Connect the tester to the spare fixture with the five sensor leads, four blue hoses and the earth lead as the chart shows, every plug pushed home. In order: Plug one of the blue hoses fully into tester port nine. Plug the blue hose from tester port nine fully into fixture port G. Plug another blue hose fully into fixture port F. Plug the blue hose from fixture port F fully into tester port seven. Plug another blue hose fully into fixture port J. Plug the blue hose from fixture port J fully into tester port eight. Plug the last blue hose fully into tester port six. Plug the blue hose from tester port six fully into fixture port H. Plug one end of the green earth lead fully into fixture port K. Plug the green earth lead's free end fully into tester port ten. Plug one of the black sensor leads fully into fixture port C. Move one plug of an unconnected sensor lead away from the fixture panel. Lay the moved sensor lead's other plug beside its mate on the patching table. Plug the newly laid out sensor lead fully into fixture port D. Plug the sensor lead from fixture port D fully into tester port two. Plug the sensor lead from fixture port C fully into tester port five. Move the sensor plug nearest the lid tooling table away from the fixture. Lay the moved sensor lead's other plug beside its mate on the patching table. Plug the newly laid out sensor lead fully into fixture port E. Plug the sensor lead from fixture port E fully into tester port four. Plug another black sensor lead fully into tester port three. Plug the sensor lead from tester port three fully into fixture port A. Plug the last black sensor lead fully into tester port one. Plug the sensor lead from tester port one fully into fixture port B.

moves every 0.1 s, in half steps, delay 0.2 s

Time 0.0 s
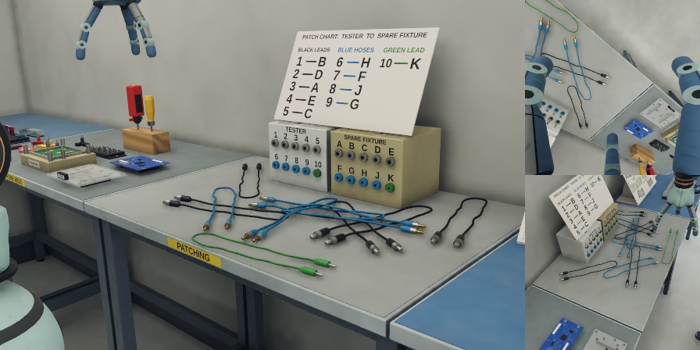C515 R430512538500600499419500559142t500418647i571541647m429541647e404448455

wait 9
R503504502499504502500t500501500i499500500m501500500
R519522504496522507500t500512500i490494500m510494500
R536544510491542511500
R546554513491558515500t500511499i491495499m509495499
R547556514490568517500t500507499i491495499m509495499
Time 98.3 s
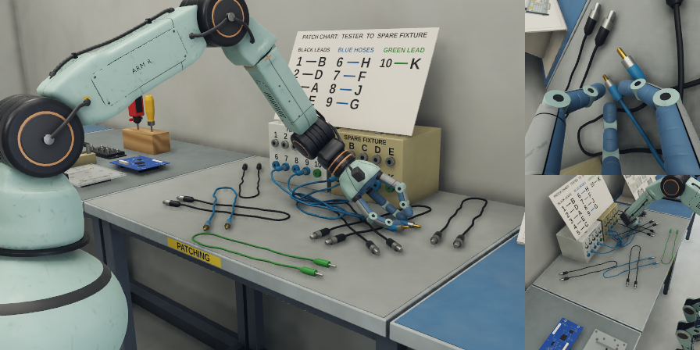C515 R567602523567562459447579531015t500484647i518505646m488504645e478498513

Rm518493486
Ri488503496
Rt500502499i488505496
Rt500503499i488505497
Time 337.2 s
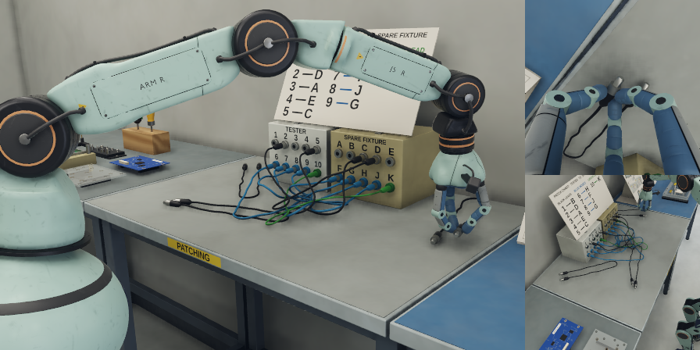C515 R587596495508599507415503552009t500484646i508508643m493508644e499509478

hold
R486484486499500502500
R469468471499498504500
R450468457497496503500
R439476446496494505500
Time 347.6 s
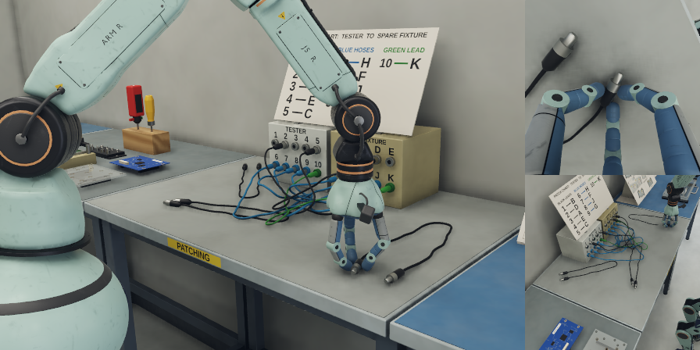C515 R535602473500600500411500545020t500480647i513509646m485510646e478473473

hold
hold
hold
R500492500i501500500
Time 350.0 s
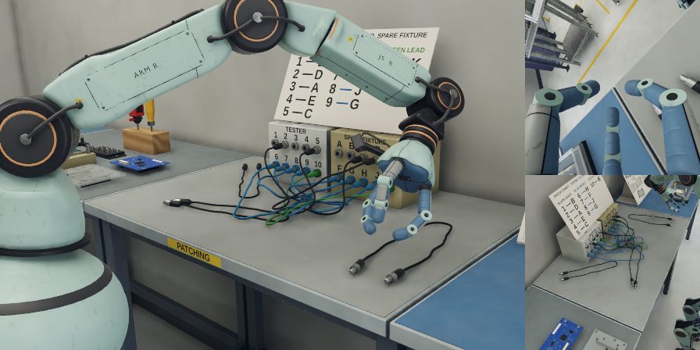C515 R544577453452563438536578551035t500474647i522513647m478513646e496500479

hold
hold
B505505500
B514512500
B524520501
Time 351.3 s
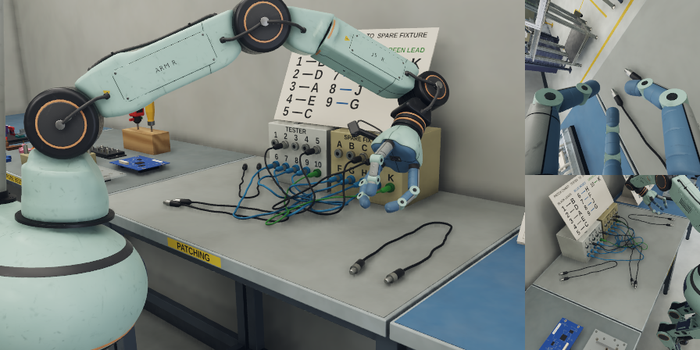C515 R546577483452561437537579549035t500474647i522513647m478513646e498501509

hold
hold
hold
hold
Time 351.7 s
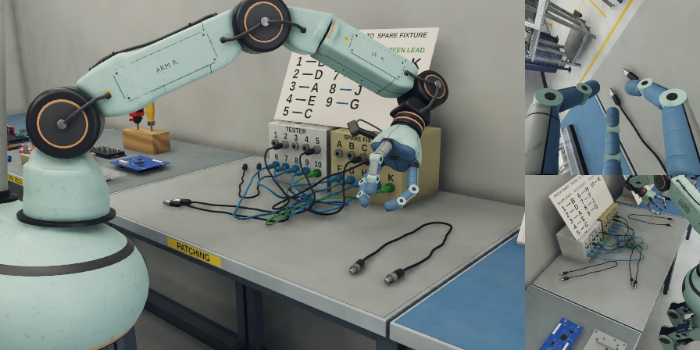C515 R546577483452561437537579549035t500474647i522513647m478513646e498501510

hold
R502528505t500502500i498499500m501499500
R504556512501500498500t500510496i488493495m511493495
R502560505t500504500i496498500m504498500
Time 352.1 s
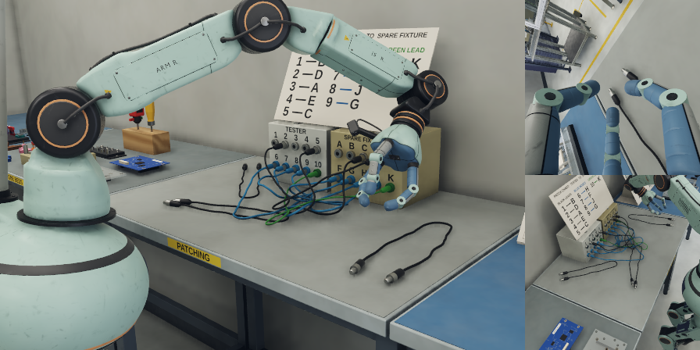C515 R546577484452561437537579549035t500474647i522513647m478513646e498501510

R496546494500500500500t500511496i487493494m513492494
R494528493t500498501i503502502m498501502
Rt500498501m497502502
hold
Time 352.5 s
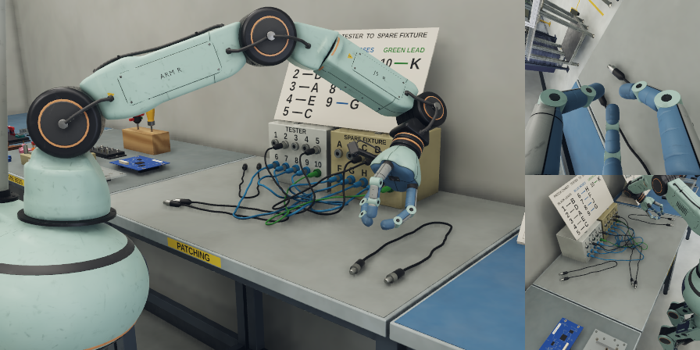C515 R547588485452562437537579549020t500481645i515508645m485509645e501508511

hold
R487508484500498500500i501500501m499500501
R477516467500494500500
R471524460500494500500
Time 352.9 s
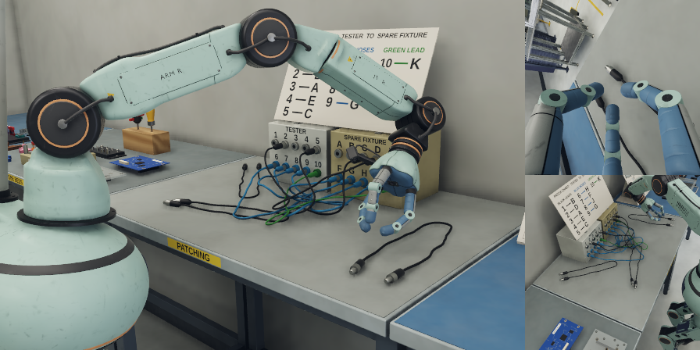C515 R546589484452562437537579549025t500479646i518510646m482510646e501508511

R469530460500494500500
R476530469500494500500
R486530481
R493534491
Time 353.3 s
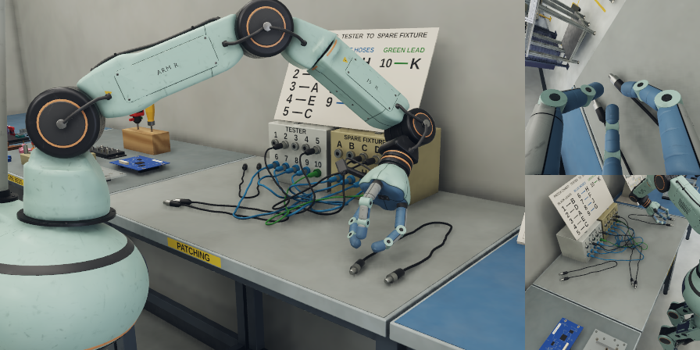C515 R540595476455561435535579551026t500479646i518510647m482510647e499503509

R498532495
R499520497
Ri500503500
Rm500505501
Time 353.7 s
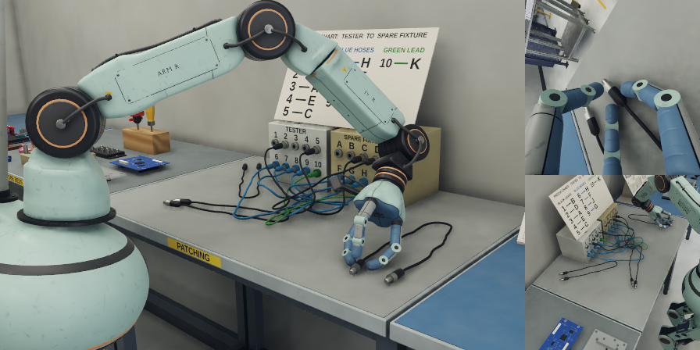C515 R538601473456562435534579551024t500479646i518507646m482508646e500505508

Ri501506501m499506501
Rt500509500i489498500m511498500
Ri482494493m518494492
Ri484495493
Ri488500494m512499494
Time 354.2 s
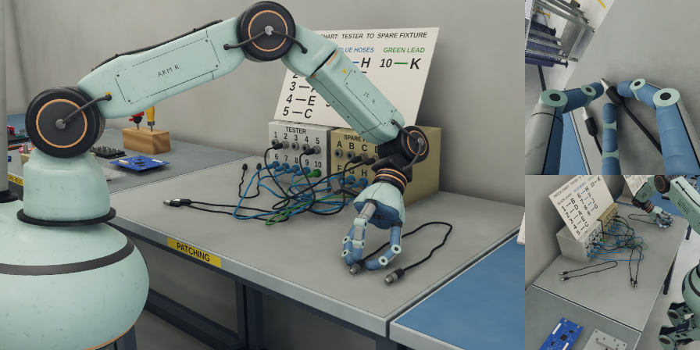C515 R538602473456562435534579551020t500481646i516505645m483505646e501505508

Rt500504500
Rt500506499m512500495
Rt500507499
hold
hold
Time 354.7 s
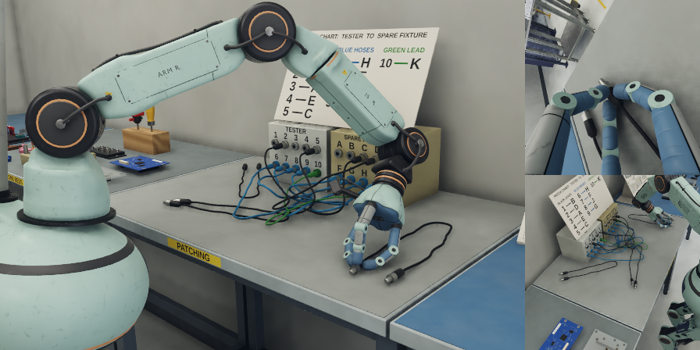C515 R538602473456561435534579551009t500488647i512503645m487503645e501505508

hold
R502490501t500500497
R501474503t500499496
R501456503t500498496
R503450503
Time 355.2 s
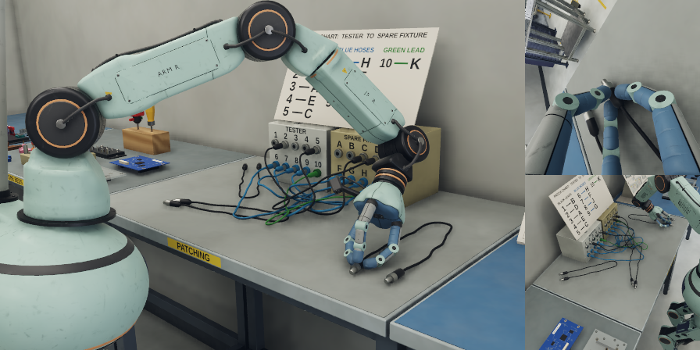C515 R538600473456561435534579551009t500489646i512505645m488504645e500505508

R503466503t500500501
Rt500501502
hold
hold
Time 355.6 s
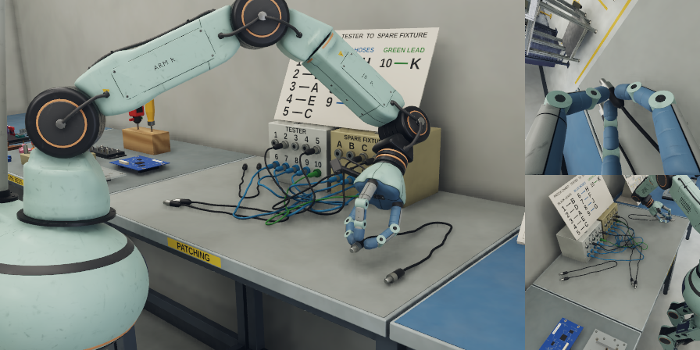C515 R538592474456562435534579551010t500487644i512505645m488504645e498499508

R500474504501494498500
R500448511503488499500
R499446523508472497500
R502458533512458496500
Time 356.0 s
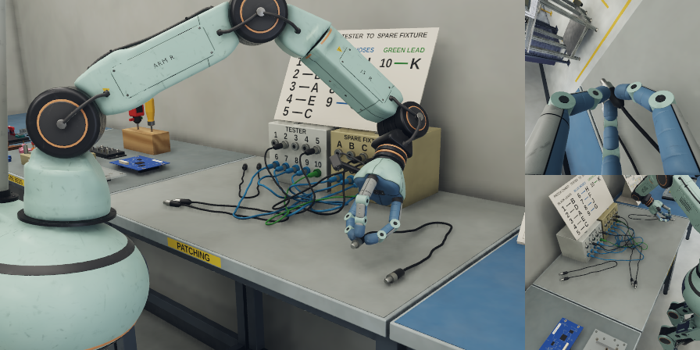C515 R539588475459562434533578553009t500488646i512505645m488504645e497497508

R502466538512450496500
R502474538512450498500
R503480536513450499500
R504482534513450499500
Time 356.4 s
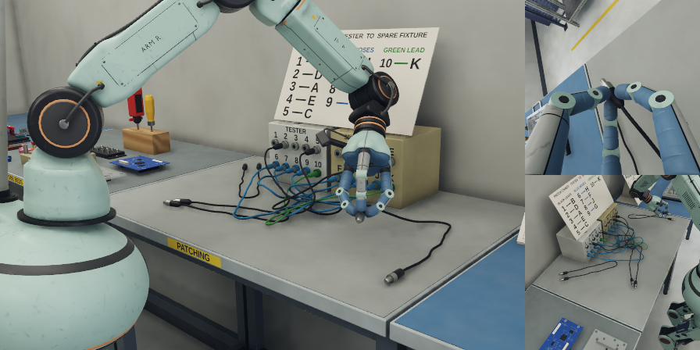C515 R540580481482569430515572567009t500488646i512505645m488504645e487482512

R502482533513450499500
R502482533513450499500
R503484531513450499500
R502486529512450498500
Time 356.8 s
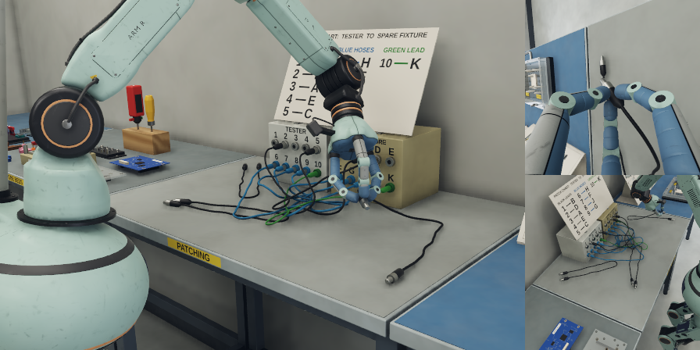C515 R541576489509576435488565575009t500488646i512505645m488504645e475470514

R503486529512448498500
R503486529512448498500
R503486529512450498500
R503488529510450497500
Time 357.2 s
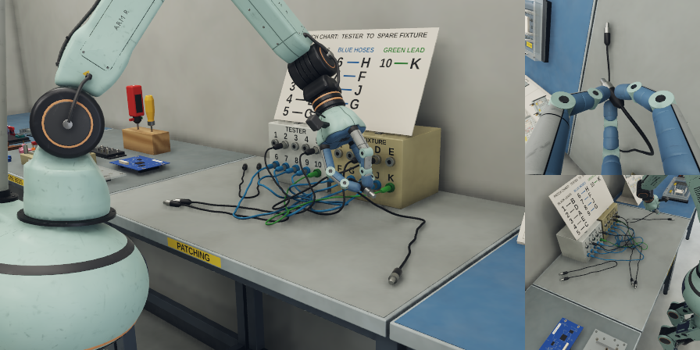C515 R543573496533581451459559570009t500488646i512505645m487504645e464461512

R505490530510450497500
R505492532510450497500
R505494532510448496500
R505494532510448496500
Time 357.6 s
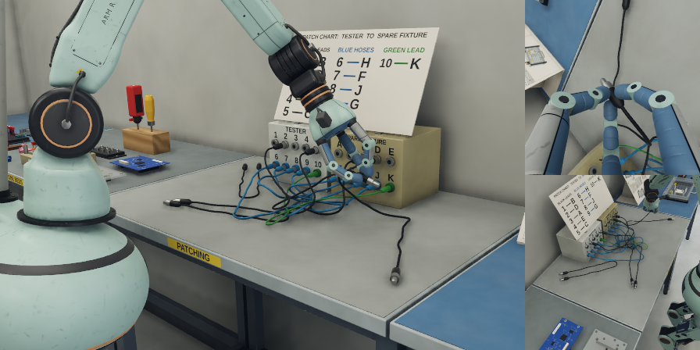C515 R544571504549583473436555554009t500488646i512505645m487504645e456456509

R506496533509448495500
R508498533509448495500
R506500535507450492500
R508500533506452490500
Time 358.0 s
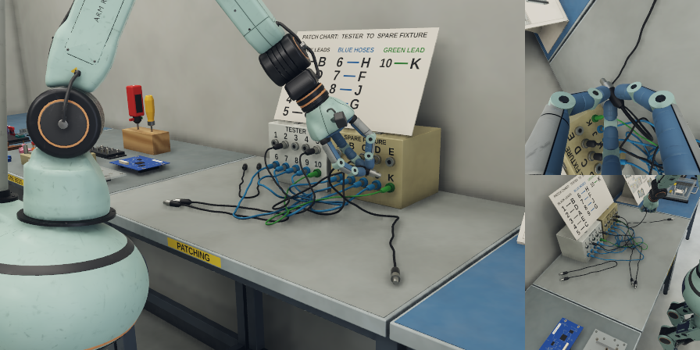C515 R545570512557582500421555529009t500488646i512505645m487504645e452453506

R509500536508452486500
R509502536510452487500
R512506539510450485500
R515508543510450485500
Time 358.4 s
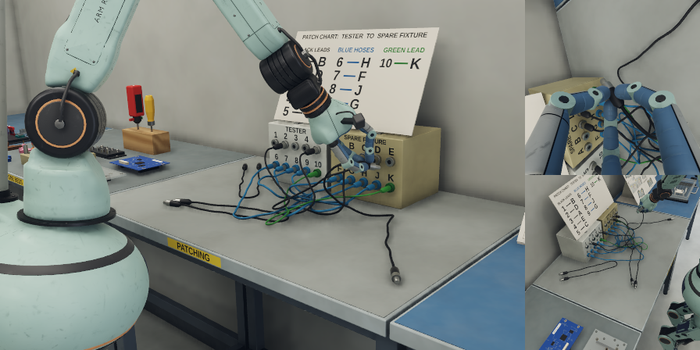C515 R547570521559577526420560502009t500488646i512505645m487504645e454454504

R519512544512450485500
R524516544512452485500
R531520542512458485500
R534524544511466487500
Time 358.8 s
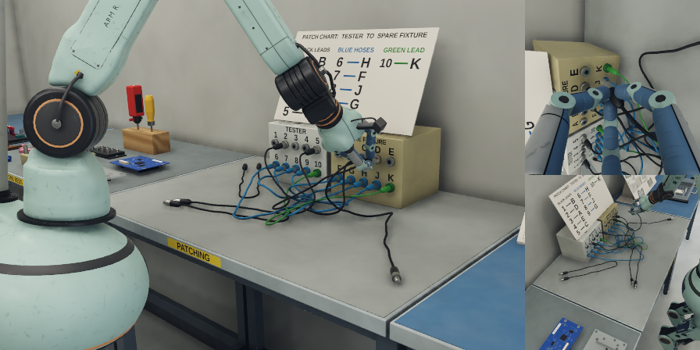C515 R550571531552567553431569479009t500488646i512505645m488504645e463459502

R533526537507480492500
R528522528
R515512517
hold
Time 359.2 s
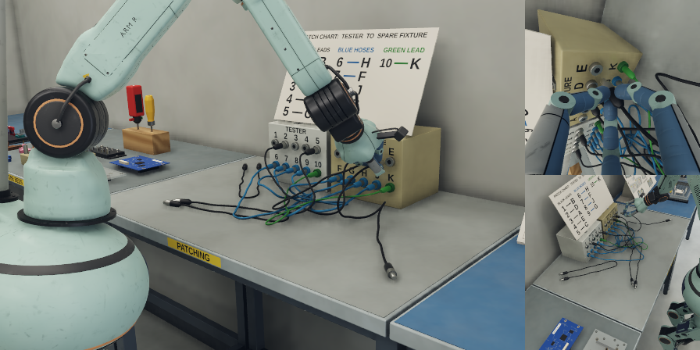C515 R557576540544560567442576470009t500488646i512505645m488504645e476468501

hold
hold
hold
hold
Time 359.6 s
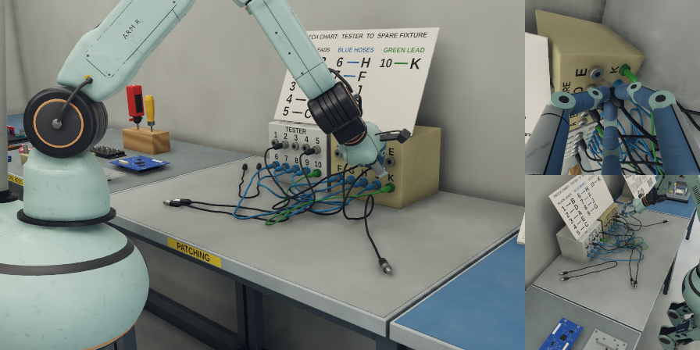C515 R558577542544560567442576470009t500488646i512505645m488504645e478470502

R509498504503502497500
R517496507504502495500
R512500509
R505502509
R502502507
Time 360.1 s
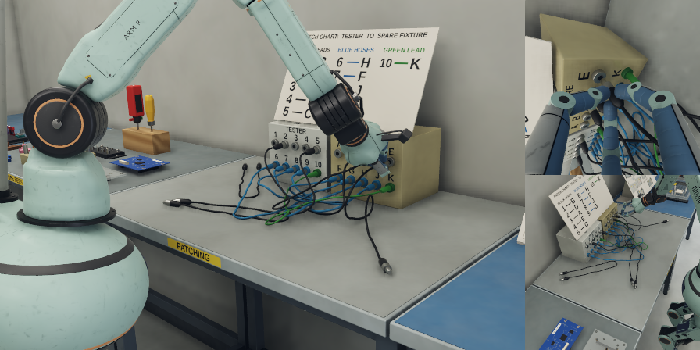C515 R560577542546558568443578472009t500488646i512505645m488504645e479471502

R500502506
R500502506
R502502505
R505500504
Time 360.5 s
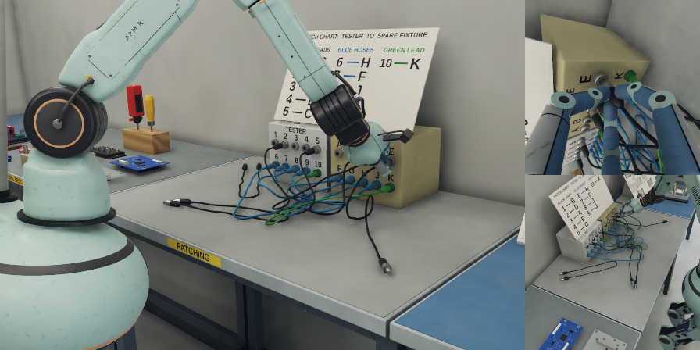C515 R561577544546558568444578472009t500488646i512505645m488504645e479471503

hold
hold
R506500507
R511498511
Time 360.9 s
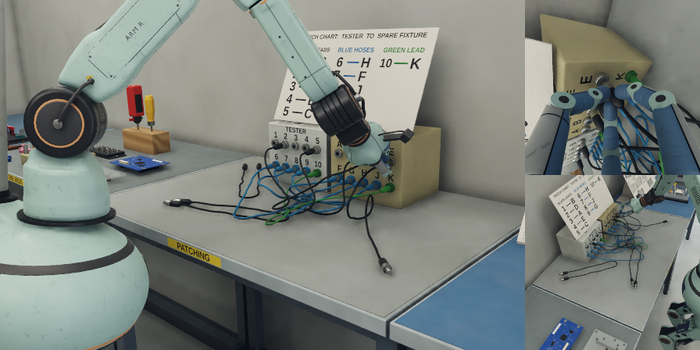C515 R561577545546558568444578472009t500488646i512505645m488504645e479472503

hold
hold
R505500504
hold
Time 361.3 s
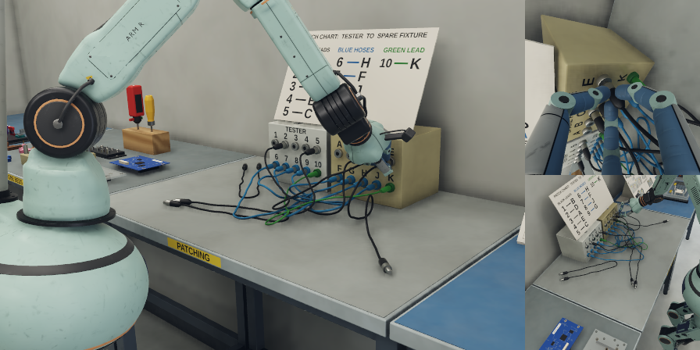C515 R562577545546558568443578472009t500488646i512505645m488505645e480472504

Rt500500501i491498496m509498496
R502500501i497499499m503499499
R500500500t500499500i501500500m499500500
R497502497t500497499i503502500m497502500
R496502494t500495499i503502500m497502500
R491502490499500502500
R488502487i500501500
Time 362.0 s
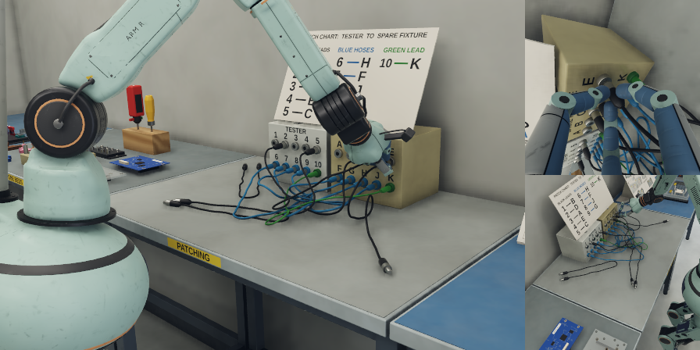C515 R562577545546558568444578472013t500487646i514506645m486505646e479472503

R490502492t500498500
Rt500497501i500501501m499502501
R500500500i501502501
Rt500498501i502502501m499503501
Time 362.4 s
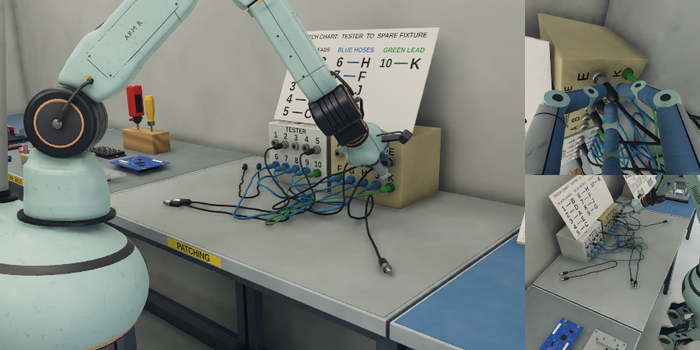C515 R560577543546558567443577472018t500483645i515508645m484507646e479471503

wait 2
Rt500506500i485492494m516492493
Ri482490489m519490489
Ri482490489m518490488
Ri482491487m518490487
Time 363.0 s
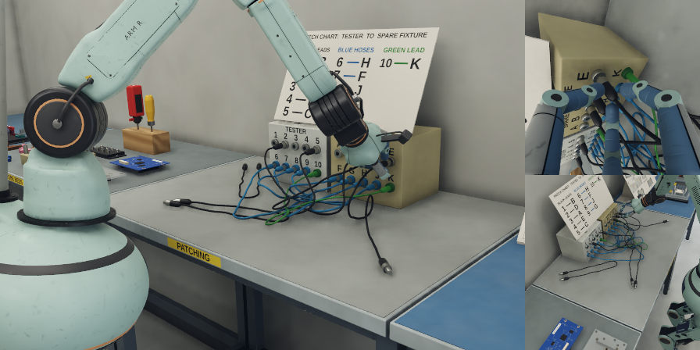C515 R560577543546558567443577472019t500481646i515508645m486508646e479471503

Rt500504500i482493487m518492487
Rt500506499
Rt500508498i482494487
Rt500510497
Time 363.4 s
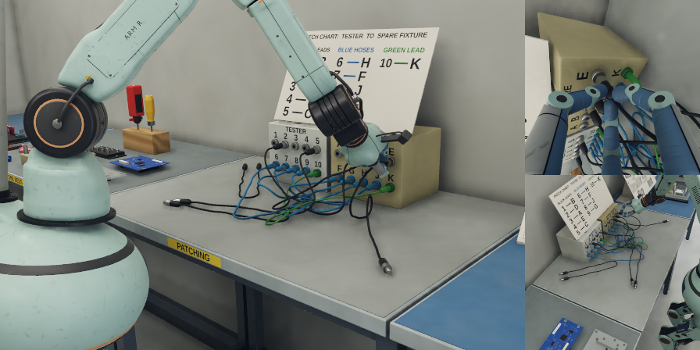C515 R559577543546558567443577472007t500484647i509503642m491503642e479471503

Rt500511495
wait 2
R505500504
R509500510
R514500514
R515500517t500499500
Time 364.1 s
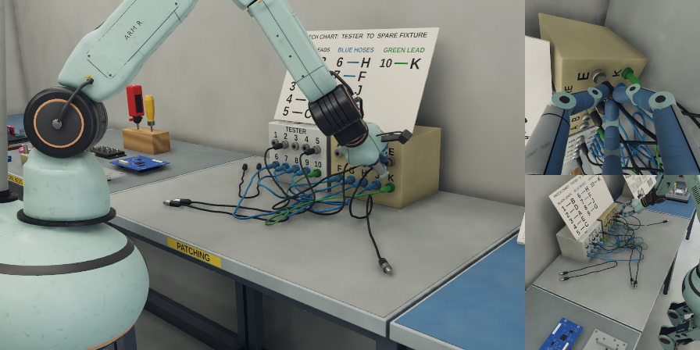C515 R560577543546558567443577472006t500487647i509504642m491504643e479471503

R517500517t500498500
R517500517t500496500
R514500514
R514500514
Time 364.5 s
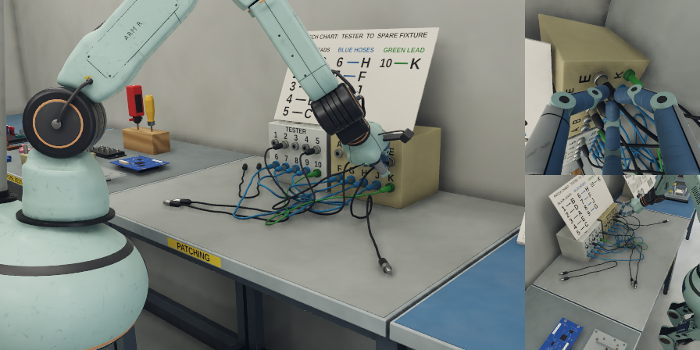C515 R561577544545559567443577472007t500486647i509506642m491505642e479471503

Rt500501500
hold
Rt500495500i504502503m498502502
R508500507t500493500i513507507m488507506
R501502503i514507507m485508506
